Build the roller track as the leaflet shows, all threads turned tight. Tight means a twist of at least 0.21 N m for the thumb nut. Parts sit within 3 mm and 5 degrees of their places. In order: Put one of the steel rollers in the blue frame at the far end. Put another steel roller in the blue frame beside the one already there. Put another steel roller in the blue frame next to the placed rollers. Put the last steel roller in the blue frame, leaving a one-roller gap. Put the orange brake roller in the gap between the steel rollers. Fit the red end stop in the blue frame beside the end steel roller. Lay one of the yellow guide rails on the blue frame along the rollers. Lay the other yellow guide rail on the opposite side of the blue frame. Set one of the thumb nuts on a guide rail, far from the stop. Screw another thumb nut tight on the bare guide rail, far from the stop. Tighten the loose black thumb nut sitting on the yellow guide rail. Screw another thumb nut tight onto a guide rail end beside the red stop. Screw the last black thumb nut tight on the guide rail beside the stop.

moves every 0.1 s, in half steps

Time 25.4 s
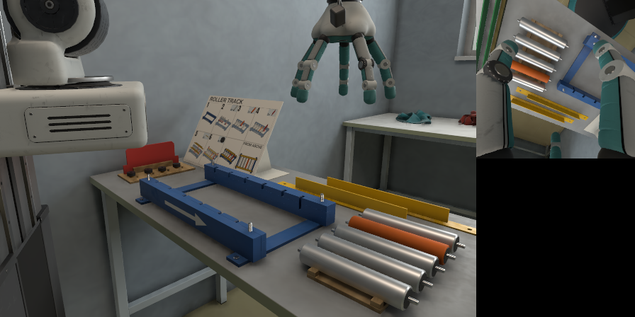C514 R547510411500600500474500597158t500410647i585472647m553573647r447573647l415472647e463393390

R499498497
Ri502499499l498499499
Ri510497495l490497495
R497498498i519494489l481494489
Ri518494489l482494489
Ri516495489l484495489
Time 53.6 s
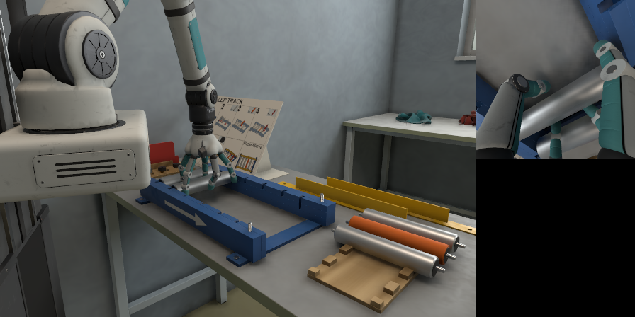C514 R476580491500600500436500576075t500474646i586472646m532545649r468545649l414472646e458429442

hold
Rm499499499r501499499
hold
hold
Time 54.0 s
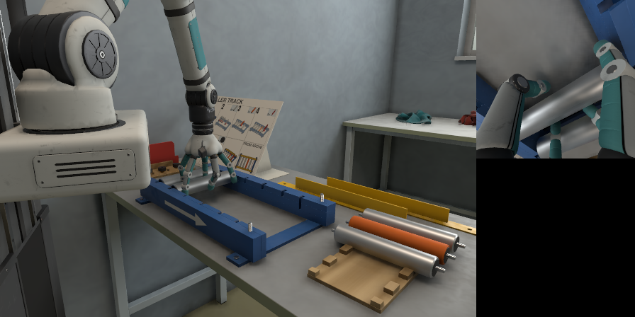C514 R476580491500600500436500576072t500474646i586472646m531543647r469543647l414472646e458429442

R499488497
R499472497
R499454497
R499442497
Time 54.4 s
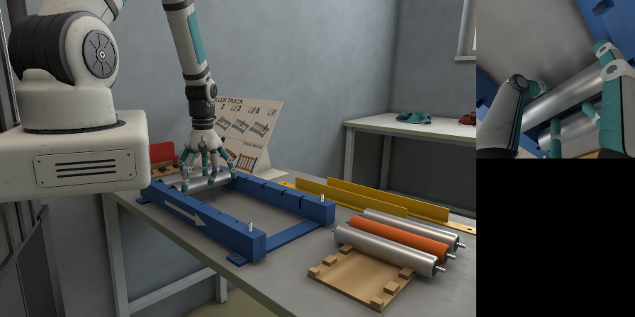C514 R476575491500600501436500576072t500474646i586472646m531543647r469543647l414472646e457426439

R511444486500506500500
R530456467501514503500
R552470448501524503500
R569482433503532502500
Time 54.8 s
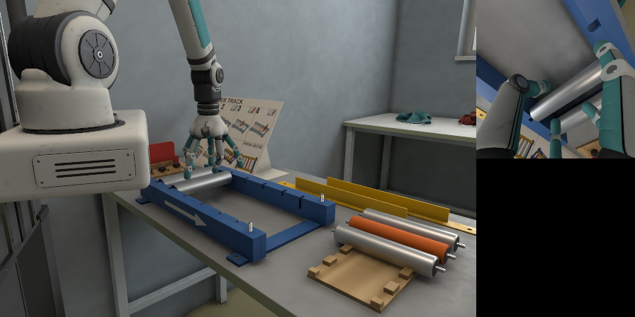C514 R482565485499600501443498582072t500474646i586472646m531543647r469543647l414472646e458420430

R579490425503536502500
R581494421503538502500
R579500420504538500500
R579502420504538500500
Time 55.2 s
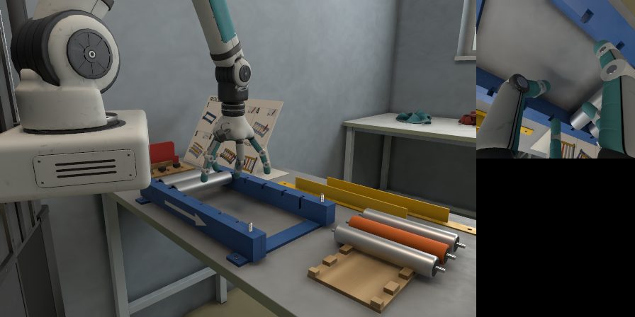C514 R499564469498600505468494595072t500474646i586472646m531543647r469543647l414472646e466417420

R579504420504538500500
R578504422504538500500
R578506422504538500500
R579508420504538498500
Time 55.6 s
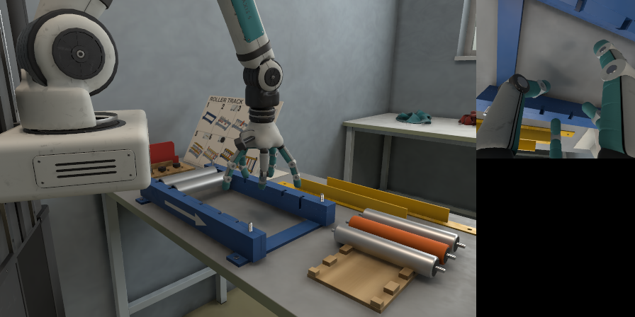C514 R516566452499600510496490599072t500474646i586472646m531543647r469543647l414472646e474417412

R579508420504538498500
R578508422504538498500
R578508422504538498500
R577510421504538498500
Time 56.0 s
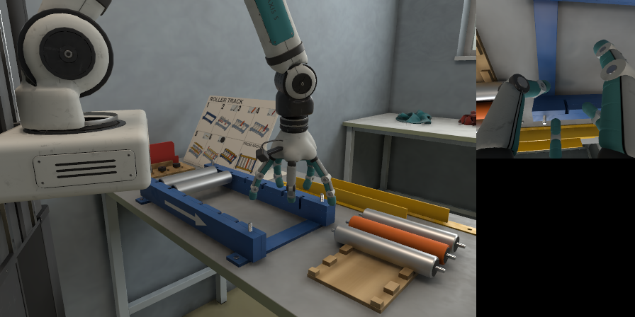C514 R533568435503599513524487596072t500474646i586472646m531543647r469543647l414472646e482419405

R578510422504538498500
R578510422504538498500
R578510422503538495500
R577510421503538495500
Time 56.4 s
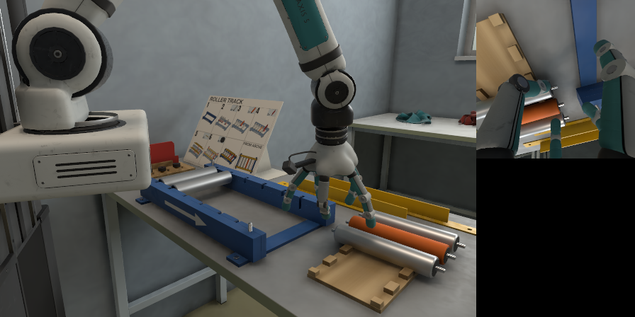C514 R550570419508599515550483585072t500474646i586472646m531543647r469543647l414472646e491423397

R573510426503536495500
R567508431502532497500
R553508446502526497500
R536504462502518497500
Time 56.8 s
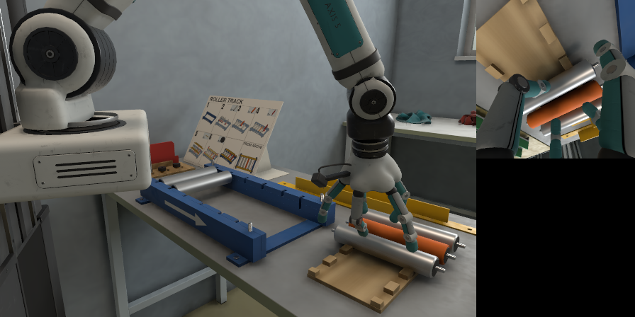C514 R565573404513598515568480570072t500474646i586472646m531543647r469543647l414472646e498428390

R520500480499510497500
R505500492
hold
R498498499500500500500
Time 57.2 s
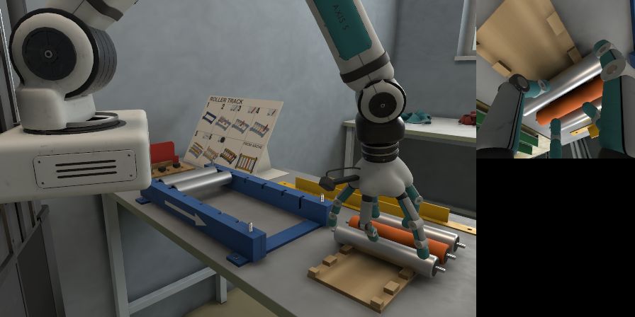C514 R567573402515598514571480567072t500474646i586472646m531543647r469543647l414472646e499429389

hold
Rt500502501m499498500r501499500
Rm495493500r504494500
Rt500502500
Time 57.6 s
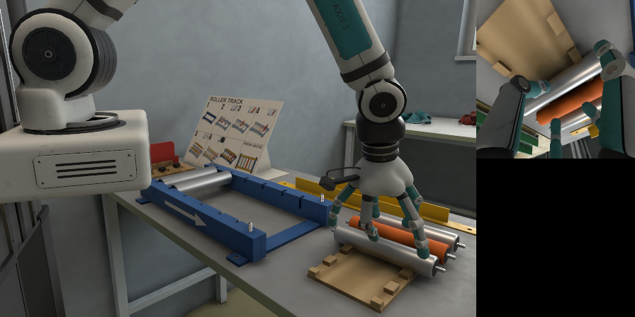C514 R567573402515598514571480567069t500475647i586472646m530541647r470541647l414472646e499429389

hold
hold
hold
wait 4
R500508500
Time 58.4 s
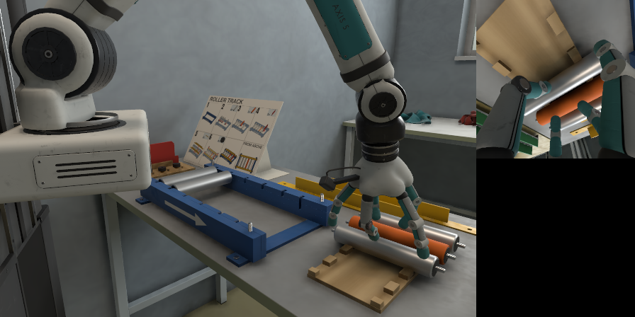C514 R567573402515598514571480567060t500476647i586472646m526536647r473537647l414472646e499429389

R502518501
R503524502
R503524502
R502528504501502498500
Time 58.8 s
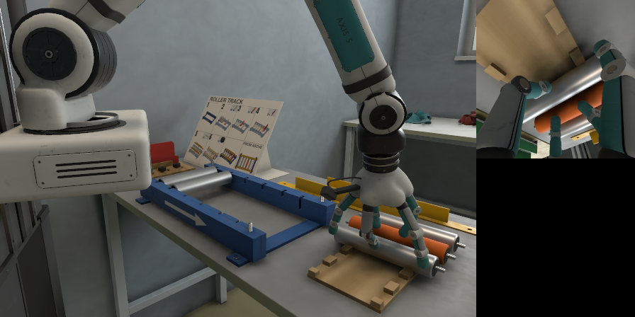C514 R568579402515598514571480567060t500476647i586472646m526536647r473537647l414472646e502432389

R504532505
R502534504500500500500
R503528502
R502514501
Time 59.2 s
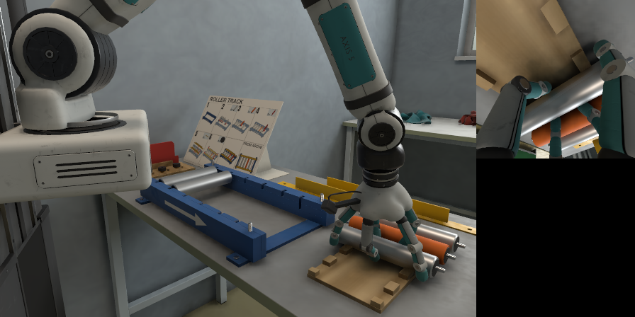C514 R569585404515598514572480567060t500476647i586472646m526536647r473537647l414472646e506437390

hold
hold
hold
Rt500508501m495493500r505494500
Rm497495502r503496502
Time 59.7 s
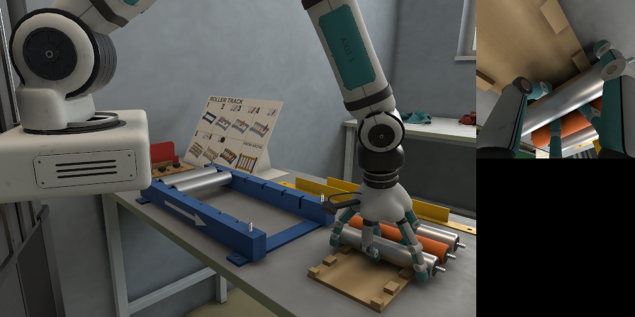C514 R569585404515598514572479567054t500479647i586472646m524534647r475535647l414472646e506437390

Rt500509500m497495502r503496502
Rt500509498m497495501r503495501
Rt500513495m496493500r504494500
Rt500517493m496492499r504493500
Rt500519490
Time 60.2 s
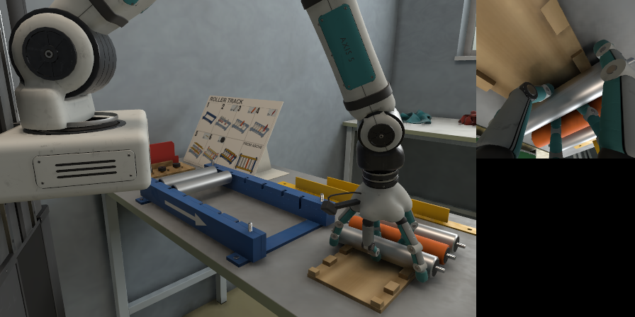C514 R569585403515598514572479567049t500483649i586472646m523533650r477533650l414472646e506437390

Rt500521487
Rt500519487m497492498r503492498
hold
hold
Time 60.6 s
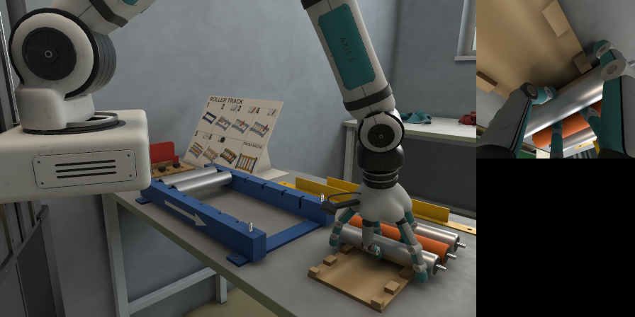C514 R569585403515598514572479567050t500487646i586472646m523536650r477536650l414472646e506437390

hold
R502482501
R502464501
R497448501
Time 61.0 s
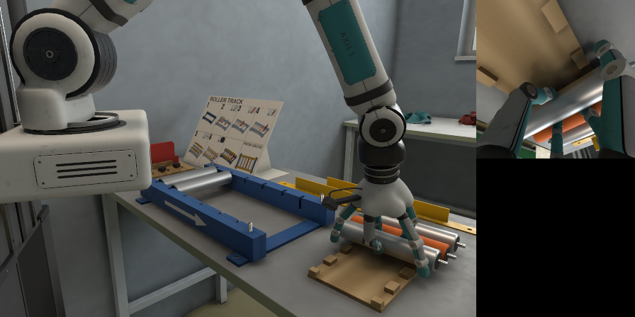C514 R570582404515598514572479567050t500488645i586472646m523537650r477537650l414472646e505435390

R488438504500496500500
R469438523499484502500
R449446543498472503500
R432458559496464502500
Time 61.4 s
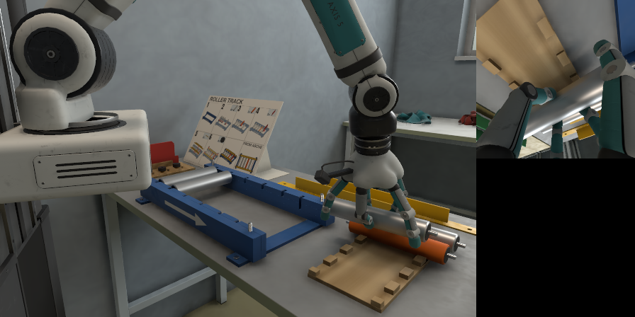C514 R564570409513598515564481574051t500488645i586472646m523537650r477537650l414472646e496426392

R425466566496460502500
R421474568495458504500
R419478567495458504500
R418482569495458504500
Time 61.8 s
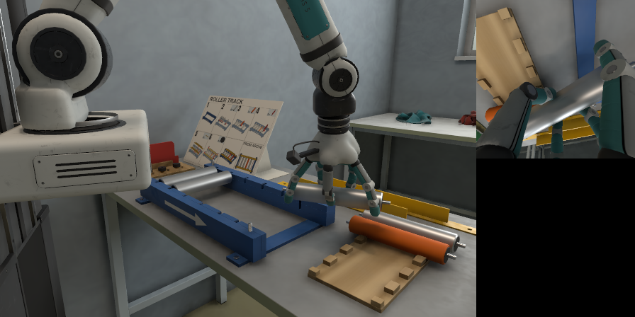C514 R547565423506599513539485591051t500488645i586472646m523537650r477537650l414472646e486420398

R418482569496456502500
R418486569496456502500
R418488569496458502500
R419490572494458501500
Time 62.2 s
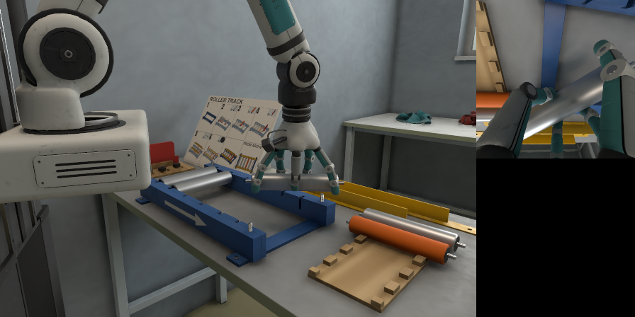C514 R530562439501599510508490599051t500488645i586472646m523537650r477537650l414472646e477416405

R417492571494456501500
R418494569496456500500
R417496568497456501500
R418500569497456501500
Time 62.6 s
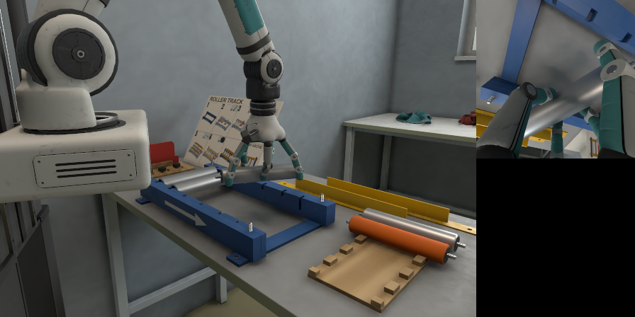C514 R512562454499600506476494597051t500488645i586472646m523537650r477537650l414472646e469415412

R418502569496458500500
R417508571497458498500
R419514567497458498500
R430524557497464498500
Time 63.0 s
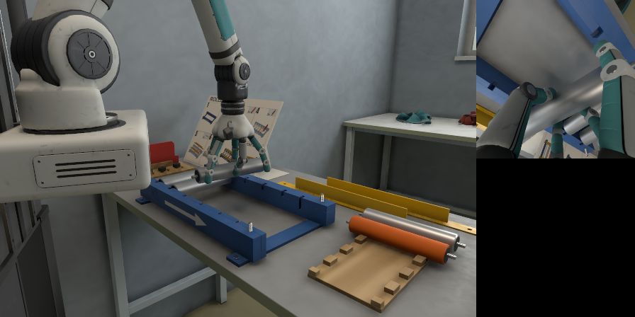C514 R495564470499600501446499584051t500488645i586472646m523537650r477537650l414472646e463417422

R446532544498472499500
R469536526500484500500
R490530508502494501500
R498516499
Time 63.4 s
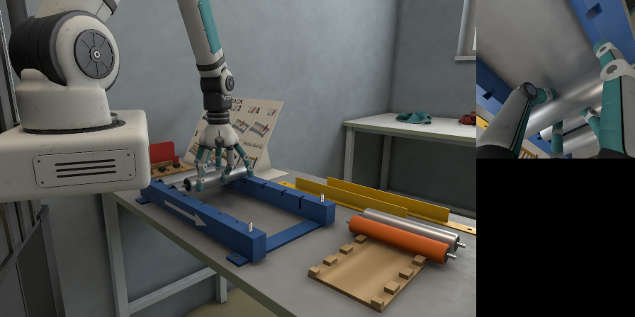C514 R488572477500600499435500576051t500488645i586472646m523537650r477538650l414472646e463421430

hold
hold
hold
R501508498
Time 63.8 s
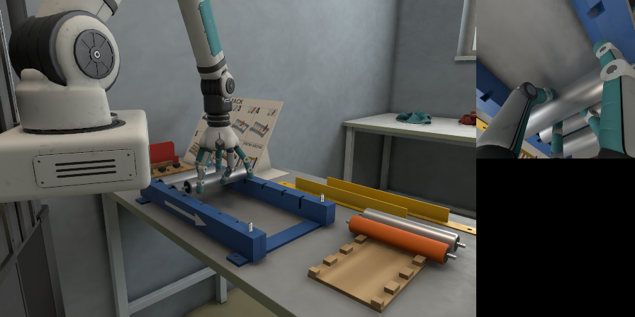C514 R488572477500600500435500576051t500488645i586472646m523537650r477538650l414472646e463422430

R502520497
R502526497
R499524497
R499520497
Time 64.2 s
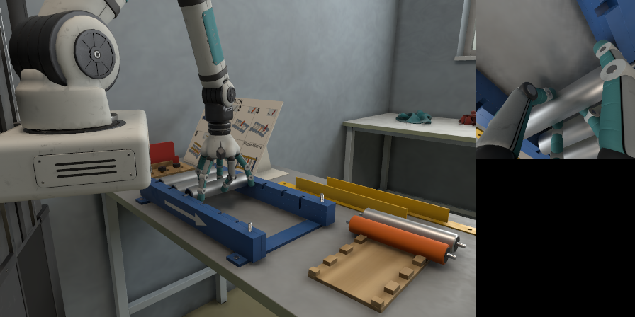C514 R488578476500600500435500576051t500488645i586472646m523537650r477538650l414472646e465425434

R499514497
R498506499
hold
hold
R499496497
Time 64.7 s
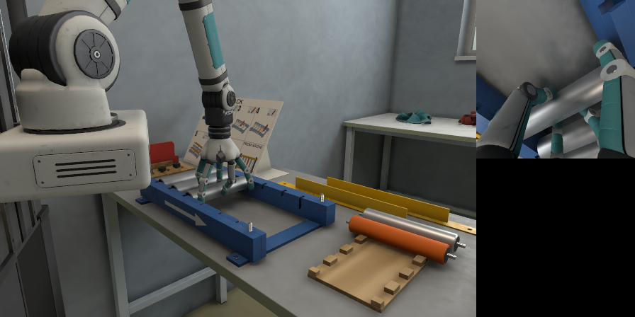C514 R488580476500600500435500576051t500488645i586472646m523537650r477538650l414472646e466427436

Rt500493499m504506500r496506500
Rm506508500r494508500
Rt500493499m506508500r494508500
R499498497t500490500m506506499r494506499
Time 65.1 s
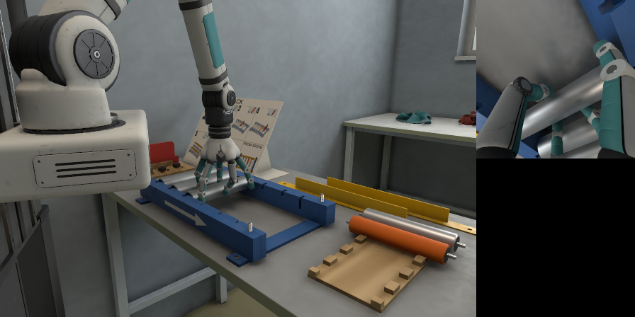C514 R488580476500600500435500576067t500481643i586472646m528545650r472545650l414472646e466426435

R499500497t500492502m503501498r497501498
Rt500494503m503500498r497500498
Rm502499498r498499498
Rm501499498r499499498
Rm500498498r500498498
hold
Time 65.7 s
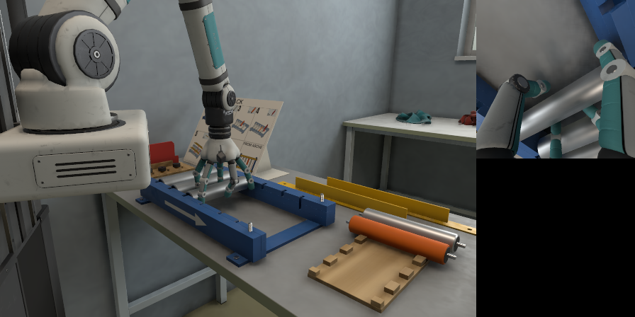C514 R488580476500600500435500576072t500474646i586472646m531543647r469543647l414472646e466427435

hold
R498482499
R499462497
R499444497500502500500
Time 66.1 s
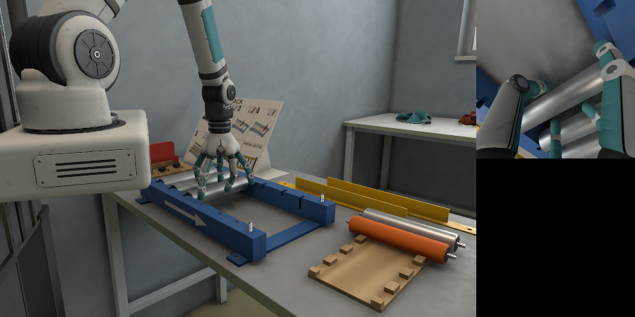C514 R488575476500600500436500576072t500474646i586472646m531543646r469543646l414472646e465424433

R506436494498504499500
R530438483498514499500
R559448471497524498500
R584464461497534498500
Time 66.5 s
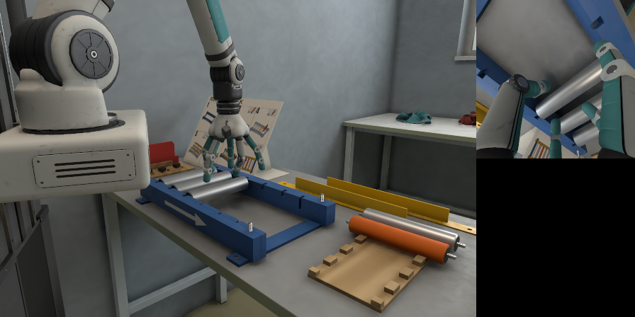C514 R497563472501600499446502584072t500474646i586472646m531543646r469543646l414472646e463418424

R596478457495538497500
R601486453495540497500
R601492453495542497500
R601496453492542497500
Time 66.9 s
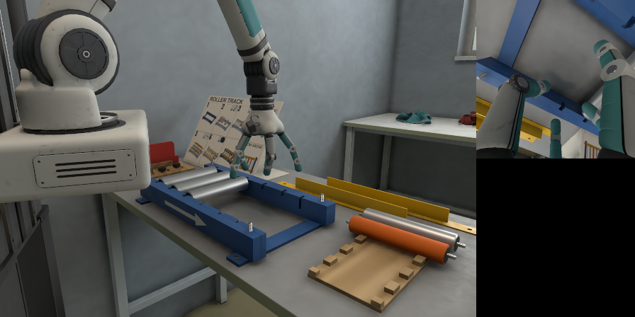C514 R518561462501600495474505596072t500474646i586472646m531543646r469543646l414472646e471419419

R601498453492542497500
R602500451494542498500
R602504451494542498500
R601506453494542498500
